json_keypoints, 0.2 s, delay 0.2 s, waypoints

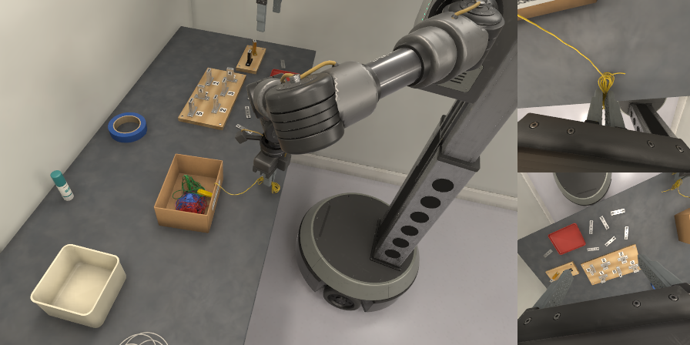R 511 89 331, 0 0 -100, 0 100 0, 110. L 369 394 46, 0 0 -100, -17 -99 0, 6. Camera 212 991 790, 20 -62 -76, -93 -37 6
{"right": {"points": [510.8, 89.5, 451.3, 510.7, 24.3, 331.5, 510.7, 154.3, 331.2]}, "left": {"points": [369.3, 394.5, 166.0, 367.2, 381.2, 46.1, 371.6, 407.2, 46.0]}}

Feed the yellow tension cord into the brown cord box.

{"right": {"points": [510.2, 88.8, 451.5, 510.2, 23.7, 331.6, 510.2, 153.7, 331.5]}, "left": {"points": [394.0, 414.2, 254.1, 395.5, 397.7, 134.5, 397.7, 424.5, 133.8]}}
